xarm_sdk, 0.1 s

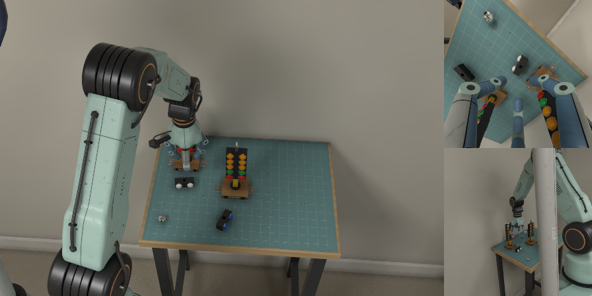R 441 51 113, -1 -1 -100, 89 46 -2, 44, tips 0 -30 147, 26 15 146, -26 15 146. Base. Camera -310 -398 1149, 60 27 -75, 42 -91 0
arm.set_servo_cartesian([441.0, 51.0, 113.4, -179.0, 0.1, 117.6])
arm.set_gripper_position(266)
arm.move_thumb(0.0, -30.3, 146.8)
arm.move_index(26.2, 15.2, 146.5)
arm.move_middle(-25.8, 15.3, 146.2)
base.move(0.0, 0.0, 0.0)

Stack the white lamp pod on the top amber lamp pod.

arm.set_servo_cartesian([440.0, 62.3, 76.4, -180.1, -0.1, 119.1])
arm.set_gripper_position(265)
arm.move_thumb(0.0, -30.8, 146.8)
arm.move_index(25.6, 15.3, 147.1)
arm.move_middle(-25.8, 15.8, 146.2)
base.move(0.0, 0.2, 0.0)
